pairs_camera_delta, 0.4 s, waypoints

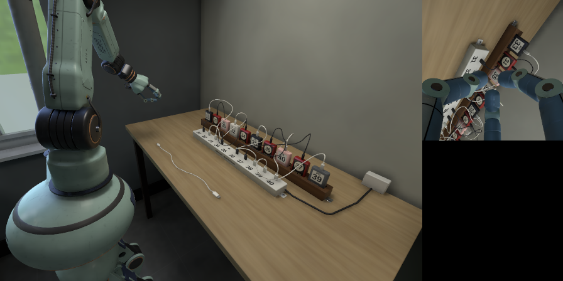R -282 -222 1043, 54 44 71, 60 -80 4, 15, tips 0 -15 147, 13 8 146, -14 7 146. Base. Camera 556, 3 -88 -48

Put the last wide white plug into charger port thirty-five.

position x=+85 y=+92 z=-31 rotation rx=-19.3 ry=-14.6 rz=-5.1 grip=-1 thumb thumb_x=+0 thumb_y=+0 thumb_z=+0 index index_x=+0 index_y=+0 index_z=+0 middle middle_x=+0 middle_y=+0 middle_z=+0 | base forward=+0 left=+0 turn_left=+0.0
